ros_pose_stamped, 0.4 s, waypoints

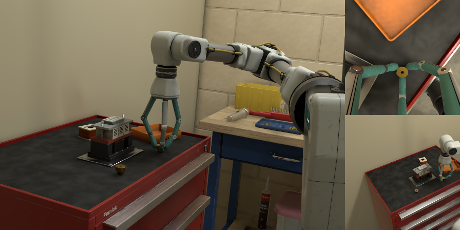R 449 -312 19, 0 0 -100, -98 19 0, 22, tips 0 -17 198, 15 8 199, -16 9 199. Base. Camera 154 866 392, 22 -95 -22, -97 -24 7
pose: {position: {x: 0.4489, y: -0.3122, z: 0.0187}, orientation: {x: -0.635, y: 0.772, z: 0.000, w: 0.000}}
gripper: {position: 0.0221}
thumb: {thumb_x: 0.0000, thumb_y: -0.0173, thumb_z: 0.1983}
index: {index_x: 0.0147, index_y: 0.0077, index_z: 0.1990}
middle: {middle_x: -0.0161, middle_y: 0.0090, middle_z: 0.1988}
base: {forward: 0.0000, left: 0.0000, turn_left: 0.000}

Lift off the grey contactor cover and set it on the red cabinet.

pose: {position: {x: 0.4488, y: -0.3123, z: 0.0185}, orientation: {x: -0.635, y: 0.772, z: 0.000, w: 0.000}}
gripper: {position: 0.0479}
thumb: {thumb_x: 0.0000, thumb_y: -0.0329, thumb_z: 0.1993}
index: {index_x: 0.0293, index_y: 0.0166, index_z: 0.1996}
middle: {middle_x: -0.0287, middle_y: 0.0165, middle_z: 0.1994}
base: {forward: 0.0000, left: -0.0002, turn_left: 0.000}
